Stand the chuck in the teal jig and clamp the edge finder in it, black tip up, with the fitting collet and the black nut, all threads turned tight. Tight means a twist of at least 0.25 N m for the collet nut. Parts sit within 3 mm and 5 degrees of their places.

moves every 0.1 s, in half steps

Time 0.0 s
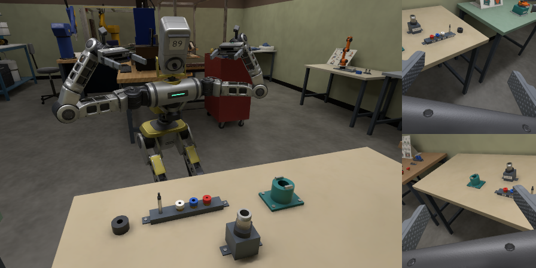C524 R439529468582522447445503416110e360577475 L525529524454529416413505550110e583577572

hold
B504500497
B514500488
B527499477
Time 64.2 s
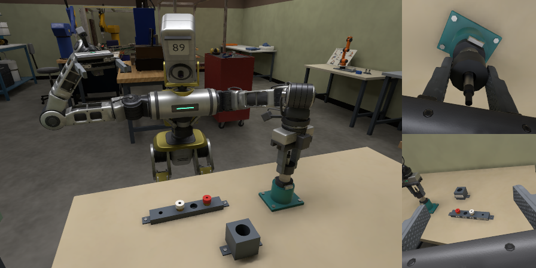C524 R429529426560522423421503439110e357577459 L563592390500600500591500542042e580557457

L500500500500608500500
L500500500500582500500
L500500500500538500500
L500500500500486500512
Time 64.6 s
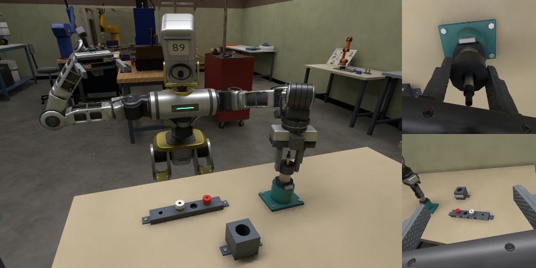C524 R429529426560522423421503439110e357577459 L563592390500600500600500497042e580557457

L500500500500434500500
L500500500500404500500
L500500500500396500500
L500500500500394500500
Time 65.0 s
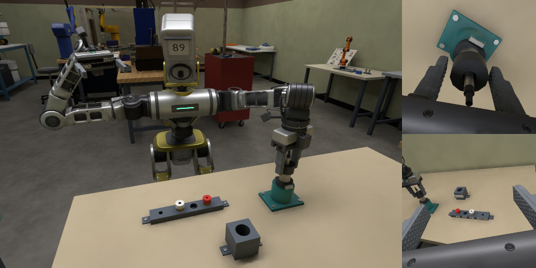C524 R429529426560522423421503439110e357577459 L563592390500600500578500563054e580557457

L500500500500394500500
L500500500500394500500
L500500500500394500500
L500500500500394500500
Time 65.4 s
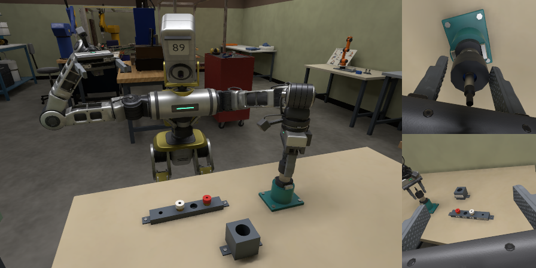C524 R429529426560522423421503439110e357577459 L563592390500600500508500600054e580557457

L500500500500394500500e499490504
L500500500500396500500
L500498500498396500500
L500500500500394500500
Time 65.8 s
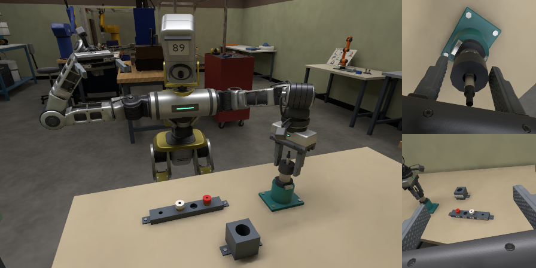C524 R429529426560522423421503439110e357577459 L563592390500600500434500575054e579555458

L500500500500394500500
L500500500500394500500
L500500500500394500500
L500500500500394500500
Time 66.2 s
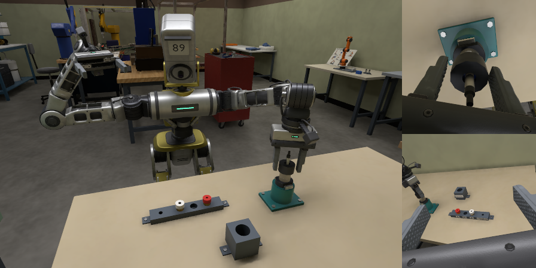C524 R429529426560522423421503439110e357577459 L563592390500600500400500504054e579555458

L500500500500394500500
L500500500500394500500
L500500500500394500500
L500500500500396498500e497488503
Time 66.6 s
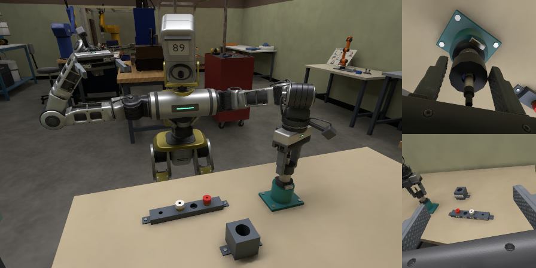C524 R429529426560522423421503439110e357577459 L563592390500600500428500431054e579554458

L500500500500396498500
L500500500500394500500
L500500500500394500500
L500500500500394500500
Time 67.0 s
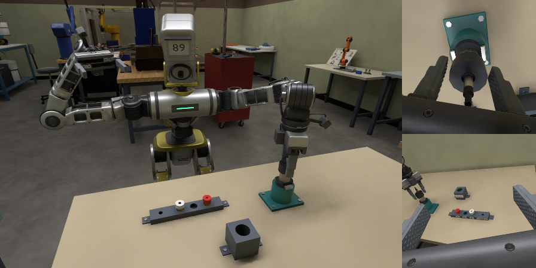C524 R429529426560522423421503439110e357577459 L563592390500600500499500400054e579552458

L500500500498394500500
L500500500500418500500
L500500500500462500500
L500500500500490500500
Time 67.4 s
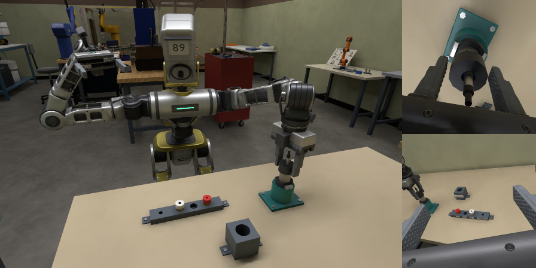C524 R429529426560522423421503439110e357577459 L563592390500600500545500411054e579551459

hold
hold
L500500502500496500500
L500500502500490500460
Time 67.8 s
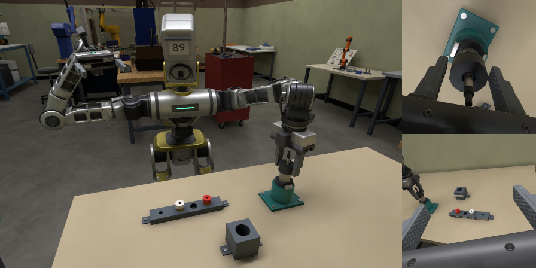C524 R429529426560522423421503439110e357577459 L563592390500600500548500412054e579551459

L502500502500492500460
L500500500500496500460
L500500500500498500490
L500500500500508500490
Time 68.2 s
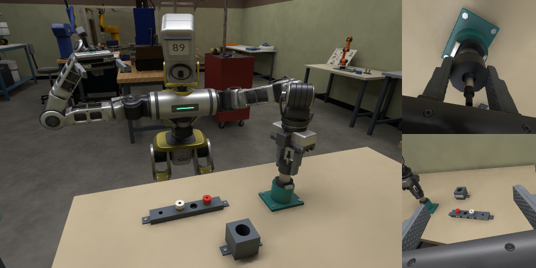C524 R429529426560522423421503439110e357577459 L563592390500600500550500413042e579551459

L500500500500544500490
L500500500500580500500
L500500500500598500500
L500500502500600500500
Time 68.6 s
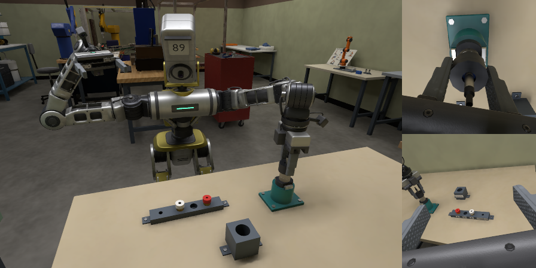C524 R429529426560522423421503439110e357577459 L563592390500600500492500400042e579552459

L500500502500600500500
L500500502500602500500
L500500502502602500500
L500500502502602500500
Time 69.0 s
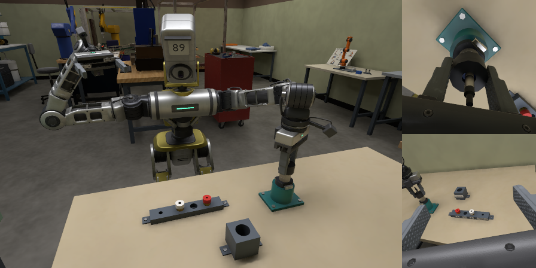C524 R429529426560522423421503439110e357577459 L563592390500600500425500434042e580554458

L500500502500602500500e500498500
L502500502500600500500
L502500502500600500500
L502500502502602498500
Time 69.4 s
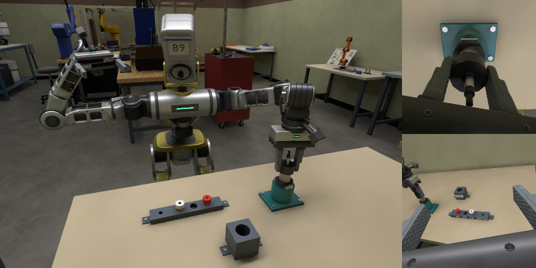C524 R429529426560522423421503439110e357577459 L563592390500600500400500505042e580554458

L502500502500602498500
L502500502500600500500
L502500502502600500500
L502500500502602498500
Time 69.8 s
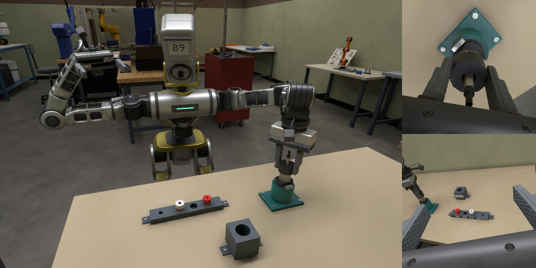C524 R429529426560522423421503439110e357577459 L563592390500600500431500573042e580556458

L502500502500602498500
L502500502500600500500
L502500500500600500500
L502500500500600500500
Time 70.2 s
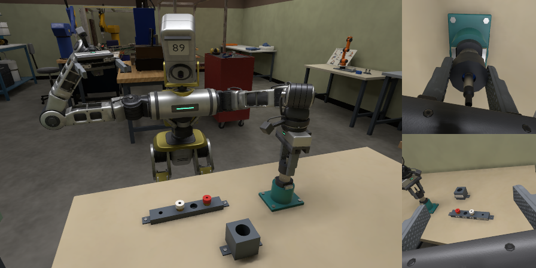C524 R429529426560522423421503439110e357577459 L563592390500600500501500600042e580557458

L502500500500602500500
L502500500500598500500
L502500500500580500500
L502500500500560498500
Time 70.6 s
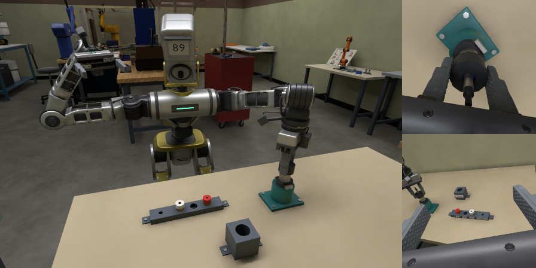C524 R429529426560522423421503439110e357577459 L563592390500600500562500578042e580558457

L502500500500546498500
L502500500500538500500e500494500
L502500500500530500500
L502500500500524500500
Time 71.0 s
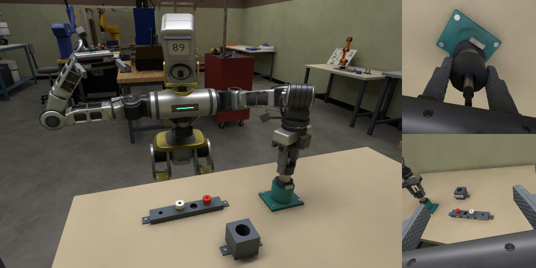C524 R429529426560522423421503439110e357577459 L563592390500600500581500559042e580557458

hold
hold
L502500500500500500500
hold
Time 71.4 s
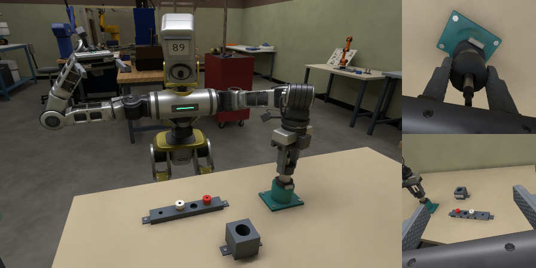C524 R429529426560522423421503439110e357577459 L563592390500600500583500555042e580557458

L502500500500504500500
L502500500500526498500
L502500500500546498500
L502500500500534500500
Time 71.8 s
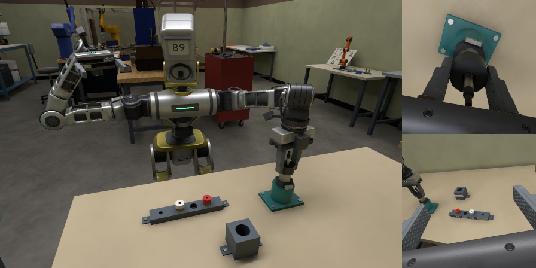C524 R429529426560522423421503439110e357577459 L563592390500600500593500536042e580557457

hold
hold
L502500500500512500500
L502500500500522500500
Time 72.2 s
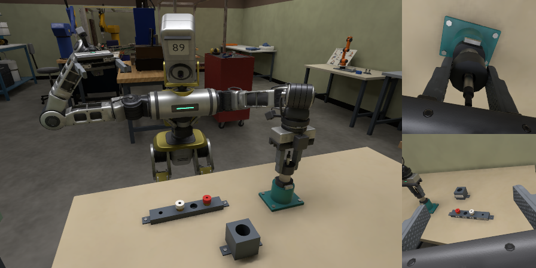C524 R429529426560522423421503439110e357577459 L563592390500600500596500529042e580558457

L502500500500516500500
hold
hold
L502500500500514500500
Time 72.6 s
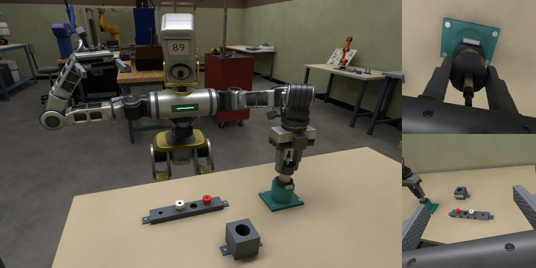C524 R429529426560522423421503439110e357577459 L563592390500600500597500523042e580558457

L502500500500524500500
L502500500500518500500
hold
hold
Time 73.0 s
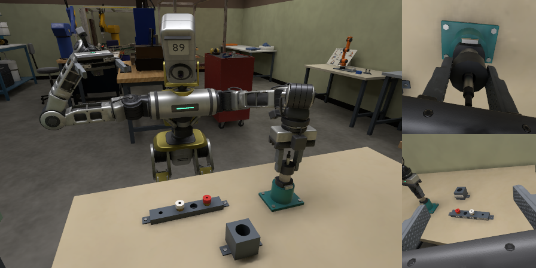C524 R429529426560522423421503439110e357577459 L563592390500600500599500514042e580558457

L502500500500502500528
hold
L500500500
hold
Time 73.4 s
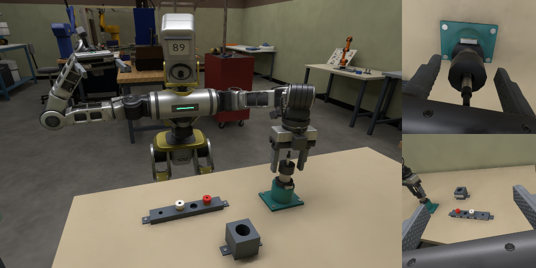C524 R429529426560522423421503439110e357577459 L563592390500600500599500514070e580558458

L498496500500500500503
L500478500
L500454500500500500505
L498430500
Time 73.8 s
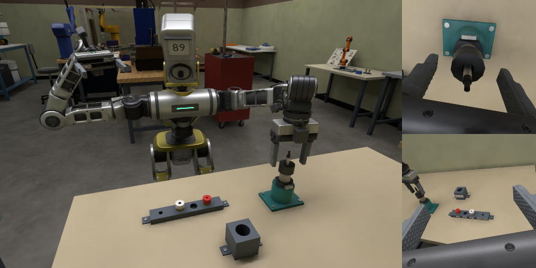C524 R429529426560522423421503439110e357577459 L563585390500600500599500514078e579555457

L497416503500500500507e466444498
L496416518e475434513
L493422531500500498505e487444522
L492440533e497460522
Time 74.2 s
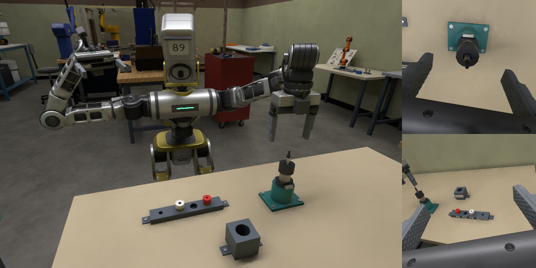C524 R429529426560522423421503439110e357577459 L562568395500600500599500514090e573543459

L494458527e499470520
L498478516e501482515
hold
hold
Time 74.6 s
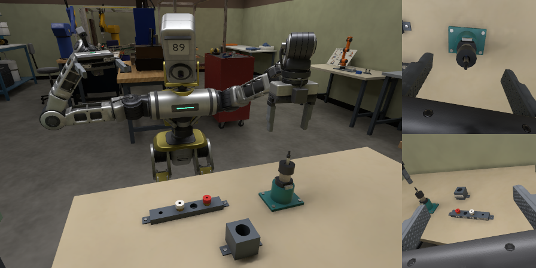C524 R429529426560522423421503439110e357577459 L561563398500600500599500514090e573539462

hold
hold
hold
hold
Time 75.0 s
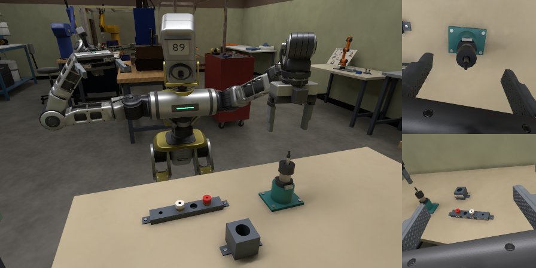C524 R429529426560522423421503439110e357577459 L561564398500600500599500514090e573539462

hold
hold
hold
hold
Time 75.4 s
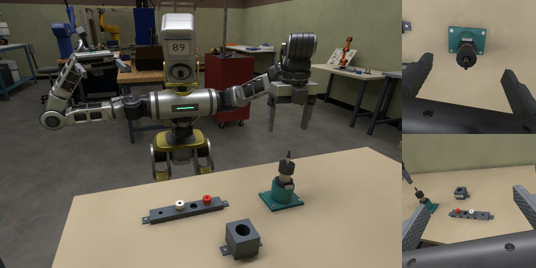C524 R429529426560522423421503439110e357577459 L561564398500600500599500514090e573539462

done
